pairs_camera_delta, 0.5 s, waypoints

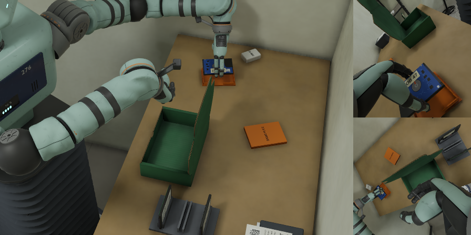R -21 -99 1265, 14 -55 82, 22 83 52, 30, tips 12 18 104, 17 61 105, 3 60 105. L 135 -173 1682, -1 62 78, -3 -78 62, 65, tips 13 -2 106, 18 -79 106, 3 -80 106. Base. Camera 1211, 0 -66 -75

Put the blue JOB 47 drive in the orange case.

R: position x=+0 y=+0 z=+0 grip=+1 thumb thumb_x=+0 thumb_y=+0 thumb_z=+0 index index_x=+0 index_y=+0 index_z=+0 middle middle_x=+0 middle_y=+0 middle_z=+0 | L: position x=+8 y=-3 z=+13 rotation rx=+2.0 ry=+0.1 rz=+0.4 grip=-15 thumb thumb_x=+0 thumb_y=-19 thumb_z=+0 index index_x=+0 index_y=+13 index_z=+1 middle middle_x=+0 middle_y=+7 middle_z=+0
